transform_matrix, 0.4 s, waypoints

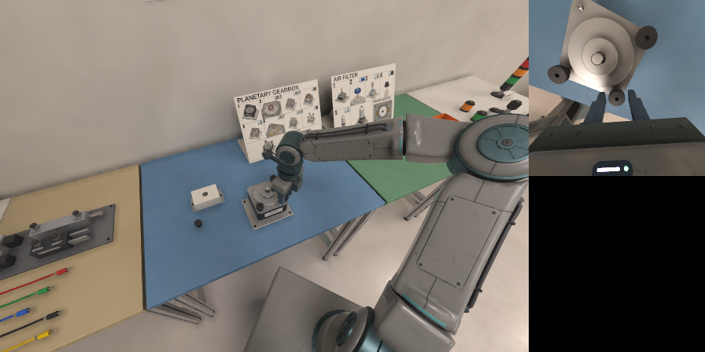R 371 287 122, 1 0 -100, 98 -21 1, 37. Base. Head 26 50. Camera -7 184 691, 58 28 -77, 44 -90 0
matrix: 0.209 0.978 0.008 0.371 0.978 -0.209 0.000 0.287 0.001 0.008 -1.000 0.122; gripper: 0.037
base: 0.000 0.000 0.000
head: 0.452 0.873

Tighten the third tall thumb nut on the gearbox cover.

matrix: 0.209 0.978 0.008 0.371 0.978 -0.209 -0.001 0.287 0.001 0.008 -1.000 0.122; gripper: 0.000
